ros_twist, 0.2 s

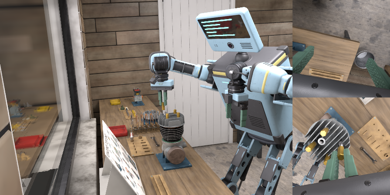R 504 -173 322, -1 0 -100, 62 -79 -1, 12. L 389 205 302, 0 -1 -100, 34 94 -1, 110. Base. Camera 1253 959 672, -49 -84 -23, -86 51 -6

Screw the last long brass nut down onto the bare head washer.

right_twist: {linear: {x: -0.013, y: -0.008, z: -0.030}, angular: {x: 0.00, y: 0.00, z: 0.36}}
right_gripper: {position: 0.000}
left_twist: {linear: {x: 0.000, y: 0.000, z: 0.000}, angular: {x: 0.00, y: 0.00, z: 0.00}}
left_gripper: {position: 0.110}
cmd_vel: {linear: {x: 0.000, y: 0.000}, angular: {z: 0.00}}
